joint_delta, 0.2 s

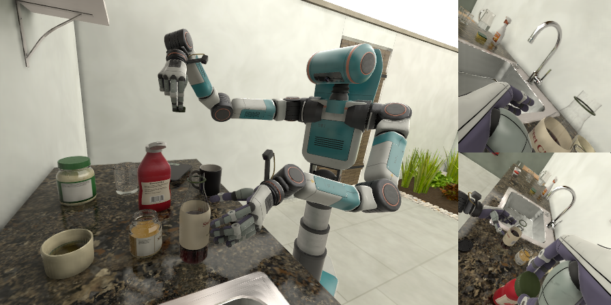R joints 84 43 -30 67 75 -102 -25, 607 -345 310, 0 1 -100, 76 65 0, 31, tips 16 22 122, 24 68 123, 6 68 123, -8 28 65, -17 31 57. L joints 49 4 -45 74 -17 -41 131, 740 -80 113, 63 -74 -24, -76 -65 0, 93, tips 15 8 122, 21 -102 119, 4 -103 123, -12 -104 119, -28 -100 99. Torso joints 420. Camera 1064 165 355, -80 -54 -26, -58 81 7

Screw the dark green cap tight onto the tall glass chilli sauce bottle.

R500500500500500500500485t501517495i499491499m500492498r500500499l501500501 L519465500432474526520498t500495500i500502501m500504500r500503500l500502502
